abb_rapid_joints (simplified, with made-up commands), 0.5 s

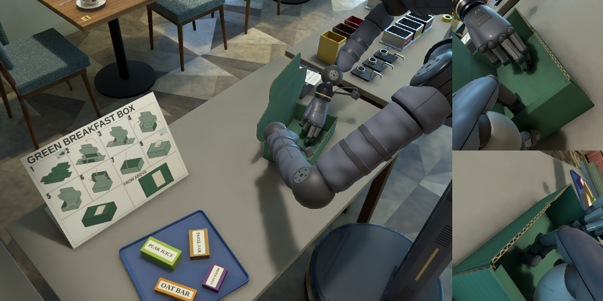R joints 62 29 -118 84 -63 16 90, 410 -48 17, 23 10 -97, -33 95 2, 37, tips 13 22 123, 22 71 123, 6 77 125, -10 41 65, -21 39 59. L joints 34 43 -71 92 80 -41 -59, 416 123 46, 8 -2 -100, -4 100 -2, 3, tips 14 -36 124, 18 -53 124, 8 -54 123, -10 -43 54, -22 -41 51. Torso joints 840. Base. Camera 37 1020 1071, 39 -57 -72, -82 -57 0
T_ROB_R: MoveAbsJ [62.4,29.3,-118.1,83.9,-63.1,16.4,89.8], v10, fine, tool0;
T_ROB_R: g_MoveTo 37.0;
T_ROB_R: Set_thumb [12.9,22.3,122.8];
T_ROB_R: Set_index [22.1,71.4,122.9];
T_ROB_R: Set_middle [6.5,77.1,125.0];
T_ROB_R: Set_ring [-9.8,40.7,64.9];
T_ROB_R: Set_little [-21.3,38.8,58.8];
T_ROB_L: MoveAbsJ [33.6,43.2,-70.7,91.6,80.4,-41.0,-58.8], v10, fine, tool0;
T_ROB_L: g_MoveTo 3.0;
T_ROB_L: Set_thumb [14.2,-35.6,123.7];
T_ROB_L: Set_index [18.0,-53.2,123.6];
T_ROB_L: Set_middle [7.6,-54.1,122.7];
T_ROB_L: Set_ring [-10.0,-43.3,53.8];
T_ROB_L: Set_little [-22.3,-41.4,50.6];
Set_torso [839.7];
Set_base [0.0,0.0,0.0];

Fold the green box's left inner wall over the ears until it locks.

T_ROB_R: MoveAbsJ [61.3,28.5,-118.5,81.6,-63.3,16.7,89.3], v20, fine, tool0;
T_ROB_R: g_MoveTo 44.6;
T_ROB_R: Set_thumb [14.9,18.0,123.9];
T_ROB_R: Set_index [23.7,76.0,125.2];
T_ROB_R: Set_middle [6.4,76.7,125.0];
T_ROB_R: Set_ring [-9.9,40.8,64.9];
T_ROB_R: Set_little [-21.0,38.8,58.9];
T_ROB_L: MoveAbsJ [34.6,43.3,-70.4,91.7,81.6,-43.5,-58.0], v10, fine, tool0;
T_ROB_L: g_MoveTo 11.5;
T_ROB_L: Set_thumb [14.3,-30.8,123.5];
T_ROB_L: Set_index [17.8,-58.1,123.8];
T_ROB_L: Set_middle [8.2,-58.9,122.7];
T_ROB_L: Set_ring [-10.0,-43.3,53.9];
T_ROB_L: Set_little [-21.2,-41.3,51.5];
Set_torso [837.8];
Set_base [0.1,0.0,0.0];
